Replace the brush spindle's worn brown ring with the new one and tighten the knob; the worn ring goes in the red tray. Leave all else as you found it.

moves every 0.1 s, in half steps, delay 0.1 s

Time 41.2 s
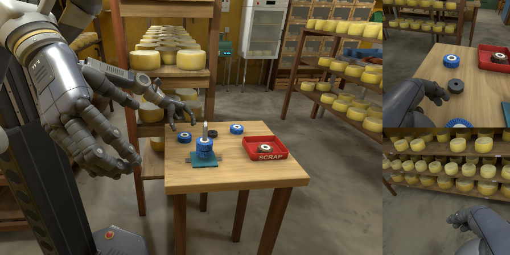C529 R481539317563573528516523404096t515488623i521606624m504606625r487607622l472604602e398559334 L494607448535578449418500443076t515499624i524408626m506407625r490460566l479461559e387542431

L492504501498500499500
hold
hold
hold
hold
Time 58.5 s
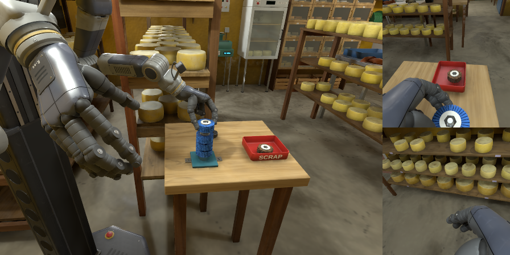C529 R481539317563573528516524404096t515488623i521606624m504606625r487607622l472604602e398558335 L514585410528585455416499446049t516487625i525424625m506423625r490457556l478458550e405551450

L499514502
hold
L497502500
hold
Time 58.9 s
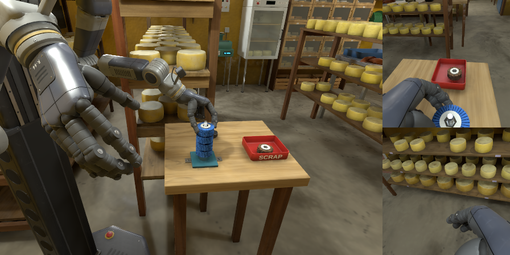C529 R481539317563573528516524404096t515488623i521606624m504606625r487607622l472604602e398558335 L514588410528585455416499446049t516487625i525424625m506423625r490457556l478458550e405551450

hold
hold
Lt503463490i497520495m500516495
L497498500t501487499i499507499m500506499
Lt500501500i500499500m500499500
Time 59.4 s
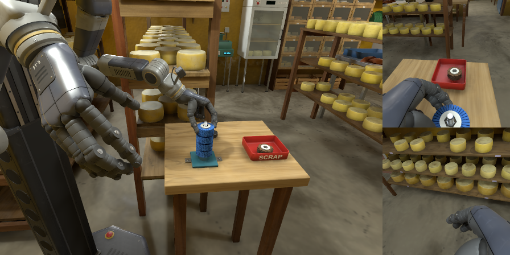C529 R481539317563573528516524404096t515488623i521606624m504606625r487607622l472604602e398558335 L514588410528585455416499446049t516487625i525423625m506423625r490457556l478458550e405551450

L500498500t500502500i500498500m500498500
Lt500502500i500497500m500497500
L496496502t500503499i500496500m500496500
L491490513t500507499i500491500m500491500r500502504l500502504e491494513
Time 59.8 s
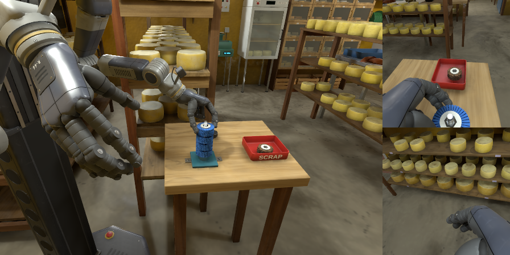C529 R481539317563573528516524404096t515488623i521606624m504606625r487607622l472604602e398559335 L514588410528585455416499446055t516491625i525421625m507420625r490457556l478458550e405551450

L484486525t500504500i499494500m500494500r500501504l500501503
L483490534504502501500t499501500i499497500m500497500r500502507l501502506
L488494541506506502500t499497500r500500504l501501502
L496502554512512504500r500500503l500500502
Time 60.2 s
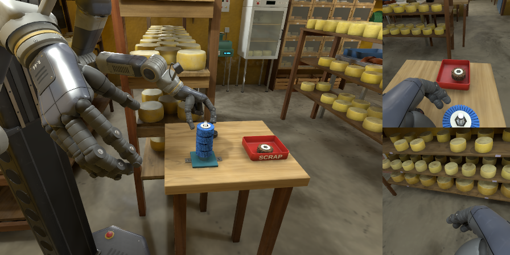C529 R481539317563573528516524404096t515488623i521606624m504606625r487607622l472604602e398559335 L512586415527586456415500447067t515496624i524414625m507413625r490459560l478460554e402549452

L505510568520516507500r500500502l500500502
L513518574524518508500r500500502
L520520574526520509500r500500502
L524526569527522510500r500500502l501500502e536516504
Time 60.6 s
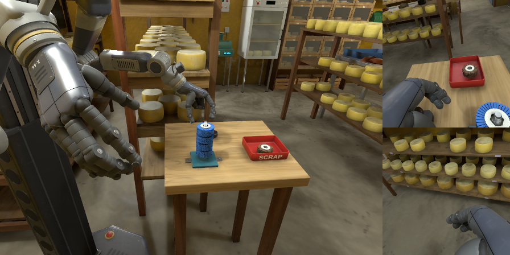C529 R481539317563573528516524404096t515488623i521606624m504606625r487607622l472604602e398559334 L513588429519592465410502456064t515493624i524414625m507414625r490459564l478460557e402548455

L529530563527522510500r500501501e544518497
L535538557529522508500r500501501
L537546551527522507500
L533554539524520508500
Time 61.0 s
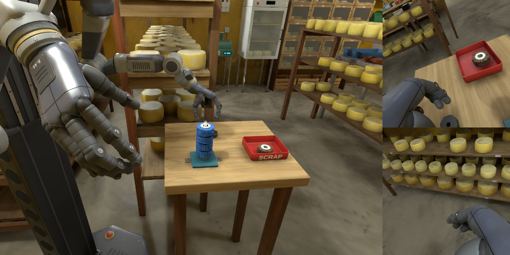C529 R481539317563573528516523404096t515488623i521606624m504606625r487607622l472604602e398558335 L519596444508598482404502473064t515493624i524414625m507414625r490460566l479460559e412552454

L527558527523516506500
L515550513519512504500
L506536505512508501500
L500518503504504501500
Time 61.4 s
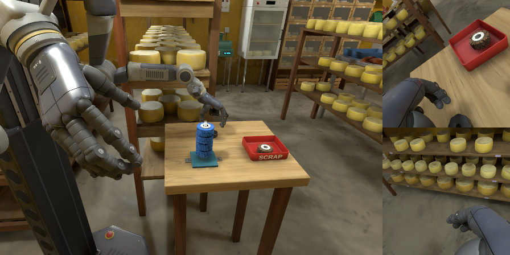C529 R481539317563573528516524404096t515488623i521606624m504606625r487607622l472604602e398558335 L525608451501600497401500486064t515493624i524414625m507414625r490460566l479460559e421556446

hold
hold
hold
L498512499t500493500i500505500m500505500
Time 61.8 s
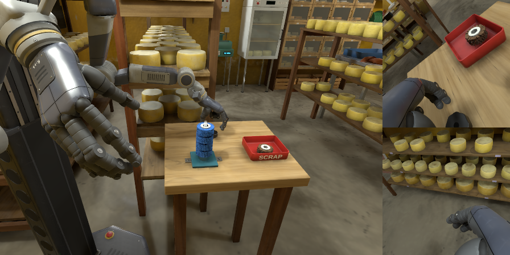C529 R481539317563573528516523404096t515488623i521606624m504606625r487607622l472604602e398558335 L525610451500600499401500487064t515493624i524414625m507414625r490460566l479460559e421557445

L498526499503500500500
L498530499i500505500m500505500
L498524499500498500500t500496500i500505500m500505500
L498514499t500496500i500505500m500505500
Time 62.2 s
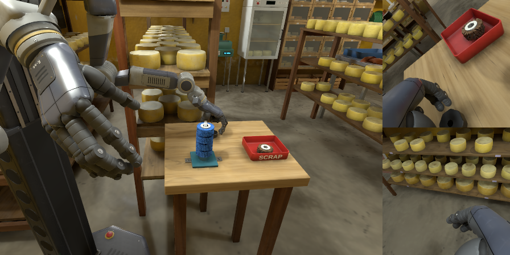C529 R481539317563573528516524404096t515488623i521606624m504606625r487607622l472604602e398558335 L525616451500600501401500487052t515486624i524419626m507419625r490460566l479460559e422557445

Lt500496500i500505500m500505500
Lt500496500i500505500m500505500
Lt500496500i500506500m500505500
L497498500i500505500m500505500
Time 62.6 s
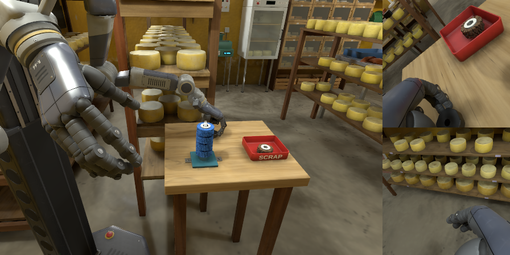C529 R481539317563573528516523404096t515488623i521606624m504606625r487607622l472604602e398558335 L525617451500600500401500487041t515482624i524426626m506425625r490460566l479460559e422557444

Lt500501500i500501500m500501500
Lt501483497i499508498m500507498r500500499l500500499
Lt503465490i498516496m499515495r500500497l500500497
Lt505455482i497522493m499521491
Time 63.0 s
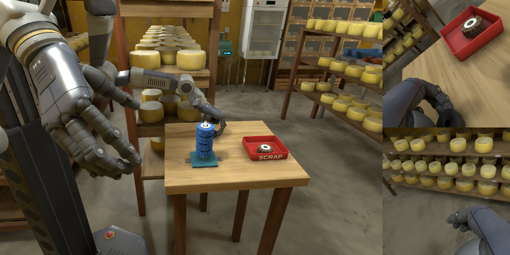C529 R481539317563573528516523404096t515488623i521606624m504606625r487607622l472604602e398558335 L525617451500600500401500487038t515481624i524428625m506428625r490460566l479460559e422557444

L498496499r500500497
L498480499t505456482i497525492m500523491r500500497l501499498
L497462498500498500500l501499498
L494440488500494500500r500500497l501499498
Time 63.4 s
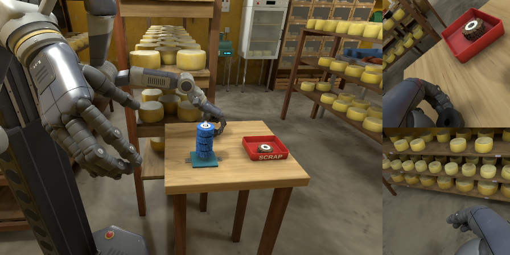C529 R481539317563573528516523404096t515488623i521606624m504606625r487607622l472604602e398558335 L525614451500600500401500486036t515479624i524428625m506428625r490460562l479460556e422557445

L492424477500490500500t505456481r500500497l500500498
L490414463500486500500
L488410455500484500500r500499497l500500498
L485412445500484500500
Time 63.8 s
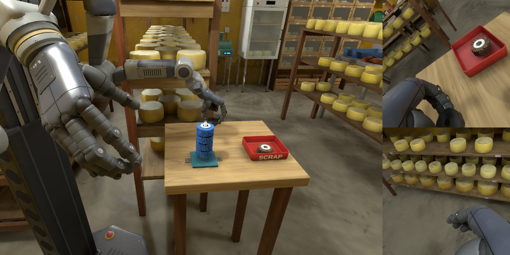C529 R481539317563573528516523404096t515488623i521606624m504606625r487607622l472604602e398558335 L524597445500600500402501478035t514479624i525429625m507428625r490460559l479460553e420556446

L482418440502484501500
L482426433502484501500t506456481r499499499l500499499
L480434426499482502500
L475446418499484502500
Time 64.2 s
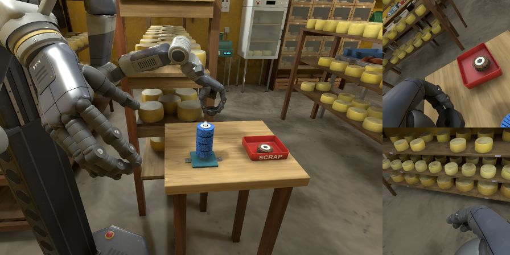C529 R481539317563573528516523404096t515488623i521606624m504606625r487607622l472604602e398558335 L520580431501600501406501466035t514479624i525429625m507428625r490459557l478459552e424557443

L475458415500486500500t507456481r500498499
L476476421500488500500
L479494433500490500500
L486508458
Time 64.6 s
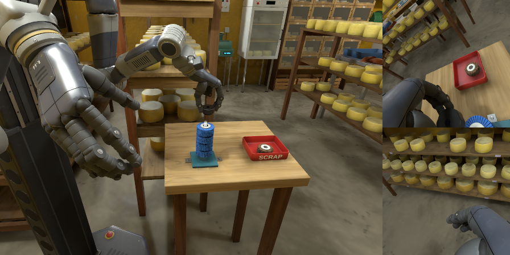C529 R481539317563573528516524404096t515488623i521606624m504606625r487607622l472604602e398558335 L515573413501600501410501456035t516479624i525429625m507428625r490457556l478458551e430558436

L492514480499498502500
L495512494
hold
L499500502
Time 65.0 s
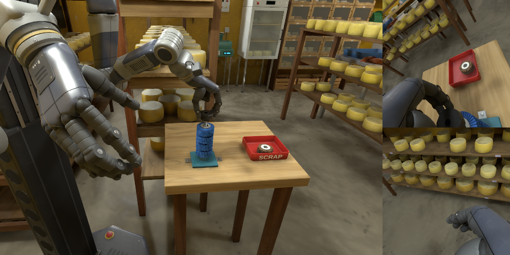C529 R481539317563573528516524404096t515488623i521606624m504606625r487607622l472604602e398558335 L514575409500600500411500454035t516479624i525429625m507428625r490457556l478458551e431558435

hold
hold
L499506502
L499512504500500503500
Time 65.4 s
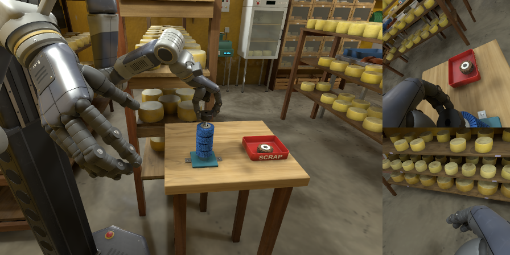C529 R481539317563573528516524404096t515488623i521606624m504606625r487607622l472604602e398558335 L514575409500600500411500454035t516479624i525429625m507428625r490457556l478458551e431558435

L499516504
L499514502
L497508500
L497502500
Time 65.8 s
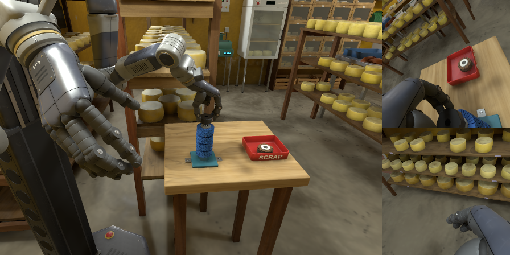C529 R481539317563573528516524404096t515488623i521606624m504606625r487607622l472604602e398558335 L514579410499600501411499454035t516479624i525429625m507428625r490457556l478458551e430558436

hold
hold
L497504500
L499508502500506500500
L499506502500540500500
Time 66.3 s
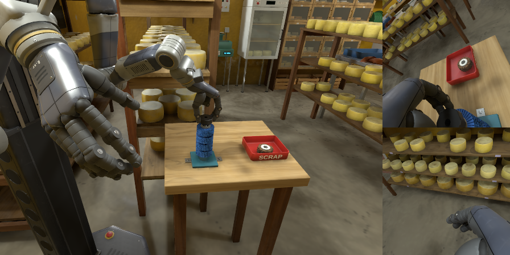C529 R481539317563573528516524404096t515488623i521606624m504606625r487607622l472604602e398558335 L514580409499600501411499455035t516479624i525429625m507428625r490457556l478458551e430558437

L500502500497576500500
L500502500497592500500e474492550
L498500499498588499500
L498500499498556499500
